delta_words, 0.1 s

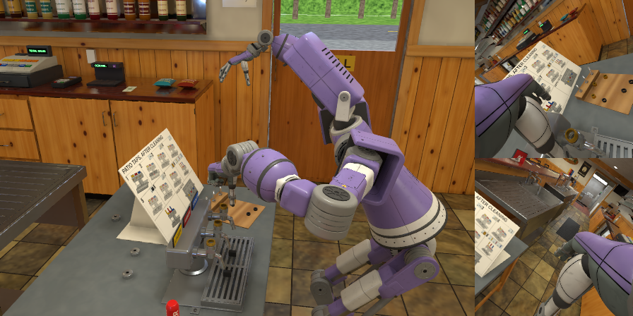R -9 365 1683, -12 99 -5, -99 -12 1, 96, tips 15 -12 123, 21 106 124, 4 106 125, -13 107 122. L -44 567 1053, -9 99 14, 53 17 -83, 71, tips 15 12 123, 15 -105 124, 6 -44 75, -10 -40 66. Base. Camera 789, 0 40 92, 100 0 0

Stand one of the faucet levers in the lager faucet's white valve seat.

R right 0t500500500i500500500m500500500r500500500 L left 4 up 1 away 14 tipnear 1 ccw 1 close 15t500487502i500507502m500500500r500500500 B500500500
